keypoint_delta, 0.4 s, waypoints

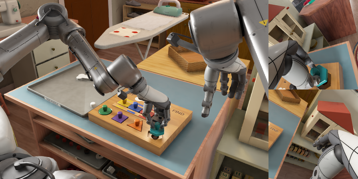R 204 320 501, 0 100 0, 71 0 70, 104, tips 9 -10 133, 25 112 135, 7 113 135, -11 113 131. L 84 526 666, 5 100 0, -99 5 9, 6, tips 16 -35 134, 17 -67 135, 7 -48 71, -11 -46 63. Camera 611, 0 50 87, 100 -1 0

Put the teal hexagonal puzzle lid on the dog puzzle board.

R500500500499499500499499500 L500503500507500500494500501t500496499i500504499m500501500r500500500
